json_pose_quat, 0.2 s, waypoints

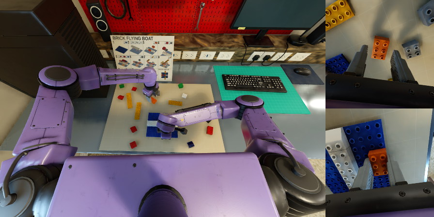R 271 -23 36, 0 0 -100, -100 6 0, 30. L 513 60 58, 0 0 -100, 79 -61 0, 48. Base. Head -1 63. Camera 111 -2 685, 45 -1 -89, -2 -100 0
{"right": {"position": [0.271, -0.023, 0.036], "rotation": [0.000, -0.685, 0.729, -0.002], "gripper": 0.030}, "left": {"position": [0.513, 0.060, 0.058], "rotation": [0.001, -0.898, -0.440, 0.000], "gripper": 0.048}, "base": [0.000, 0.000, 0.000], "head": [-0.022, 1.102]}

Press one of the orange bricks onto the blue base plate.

{"right": {"rotation": [-0.002, -0.684, 0.730, 0.000], "gripper": 0.021}, "left": {"position": [0.514, 0.060, 0.038]}, "head": [-0.022, 1.100]}
